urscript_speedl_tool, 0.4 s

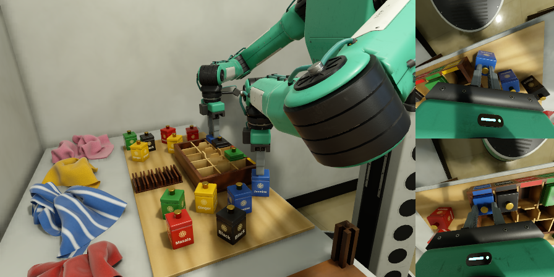R 3 334 935, 0 100 1, 37 1 -93, 32. L 122 343 653, 0 100 1, -18 1 -98, 15. Base. Camera 1187, -2 35 93, 100 6 0

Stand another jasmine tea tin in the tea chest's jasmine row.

speedl(in_tool([-0.001, 0.001, -0.006, 0.00, 0.00, 0.00]), a=5) # right
rq_move(181) # right
speedl(in_tool([-0.009, -0.007, -0.170, 0.00, 0.00, -0.02]), a=5) # left
rq_move(255) # left
set_base([0.000, 0.000, 0.000])
